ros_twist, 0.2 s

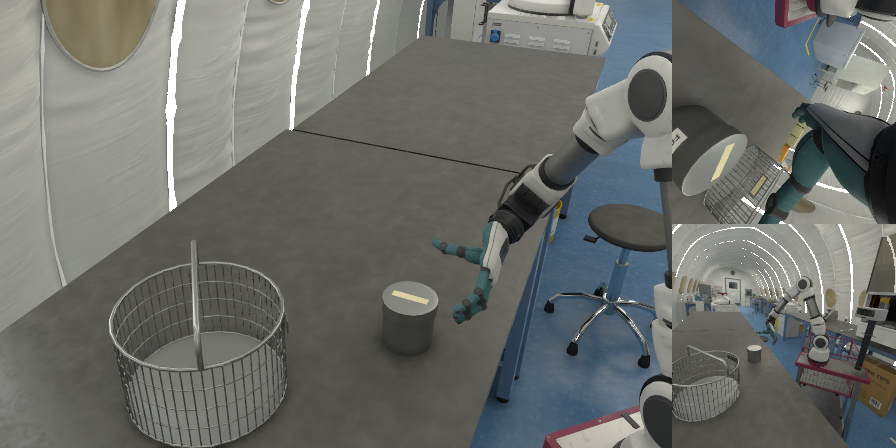R 450 -499 178, 89 -31 -33, 21 93 -29, 96, tips 15 -36 106, 21 130 107, 4 130 108, -13 131 104. Camera 939 283 831, -30 -80 -51, -94 34 1

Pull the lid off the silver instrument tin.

twist: {linear: {x: -0.101, y: -0.062, z: -0.029}, angular: {x: 0.07, y: -0.35, z: -0.06}}
gripper: {position: 0.096}
thumb: {thumb_x: 0.000, thumb_y: 0.000, thumb_z: 0.000}
index: {index_x: 0.000, index_y: 0.000, index_z: 0.000}
middle: {middle_x: 0.000, middle_y: 0.000, middle_z: 0.000}
ring: {ring_x: 0.000, ring_y: 0.000, ring_z: 0.000}
